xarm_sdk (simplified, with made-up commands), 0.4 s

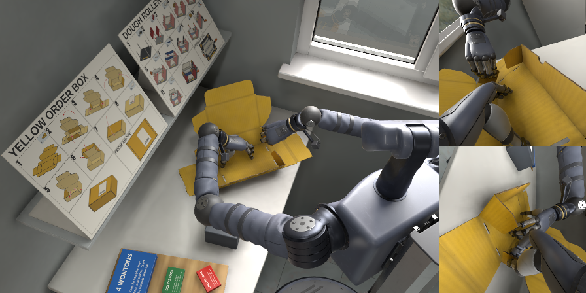R 587 -61 47, 57 -8 -82, 2 100 -8, 0, tips 12 39 124, 20 52 126, 5 50 123, -13 48 122, -27 49 109. L 586 86 14, 2 -3 -100, 14 99 -3, 96, tips 16 14 122, 21 -106 124, 3 -110 124, -13 -107 122, -28 -104 102. Base. Camera -261 660 1286, 56 -33 -76, -51 -86 0
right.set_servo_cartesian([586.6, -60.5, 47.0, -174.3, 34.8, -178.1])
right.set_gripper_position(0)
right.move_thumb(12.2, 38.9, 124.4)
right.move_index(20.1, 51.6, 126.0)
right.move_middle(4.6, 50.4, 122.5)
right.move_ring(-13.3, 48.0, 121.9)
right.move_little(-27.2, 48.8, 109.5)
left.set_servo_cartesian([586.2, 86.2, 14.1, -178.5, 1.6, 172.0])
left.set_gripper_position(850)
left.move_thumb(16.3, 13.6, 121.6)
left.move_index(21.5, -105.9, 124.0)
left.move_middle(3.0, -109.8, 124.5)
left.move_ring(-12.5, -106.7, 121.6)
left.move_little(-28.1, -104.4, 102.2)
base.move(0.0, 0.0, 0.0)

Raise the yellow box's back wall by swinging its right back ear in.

right.set_servo_cartesian([575.4, -59.0, 15.9, -172.9, 37.4, -177.3])
right.move_thumb(19.2, 72.9, 106.4)
right.move_index(19.2, 30.4, 116.3)
right.move_middle(4.3, 46.1, 121.0)
right.move_ring(-11.7, 42.4, 119.5)
right.move_little(-27.1, 48.7, 109.5)
left.set_servo_cartesian([585.9, 94.8, -12.1, -181.4, -0.1, 172.2])
left.set_gripper_position(810)
left.move_thumb(16.8, 7.9, 122.6)
left.move_index(21.5, -106.0, 124.0)
left.move_middle(5.6, -76.6, 126.5)
left.move_ring(-12.6, -106.9, 121.5)
